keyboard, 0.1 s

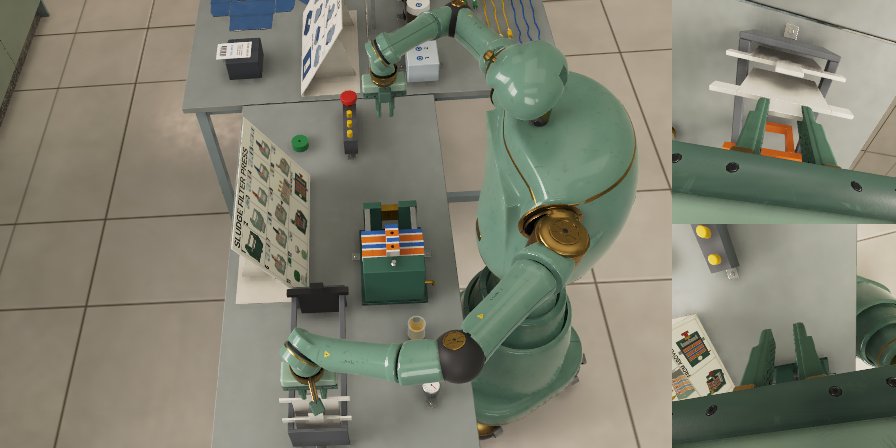R 33 1345 1315, 1 100 1, 100 -1 2, 20. L -151 1401 556, -1 100 0, -100 -1 -1, 31. Base. Camera 1584, -6 81 58, 100 7 0

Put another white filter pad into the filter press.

L> d1 r21 w2 x31
